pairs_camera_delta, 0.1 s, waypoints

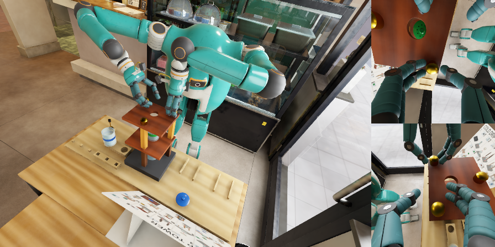R -136 -98 704, 58 77 24, -43 55 -72, 50, tips 0 -34 146, 12 34 146, -12 33 147. L -44 -54 678, -15 73 67, 29 -61 74, 28, tips 0 23 146, 12 -22 147, -12 -22 147. Base. Camera 751, 15 -73 -67

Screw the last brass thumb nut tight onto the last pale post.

R: position x=+0 y=+2 z=+2 rotation rx=+0.8 ry=-0.1 rz=+0.4 grip=-1 thumb thumb_x=+0 thumb_y=+0 thumb_z=+0 index index_x=+0 index_y=+0 index_z=+0 middle middle_x=+0 middle_y=-1 middle_z=+0 | L: position x=+0 y=+0 z=+0 rotation rx=+2.1 ry=-10.3 rz=-9.3 grip=-1 thumb thumb_x=+0 thumb_y=+0 thumb_z=+0 index index_x=+0 index_y=+0 index_z=+0 middle middle_x=+0 middle_y=-1 middle_z=+0 | base forward=+1 left=+1 turn_left=+0.0
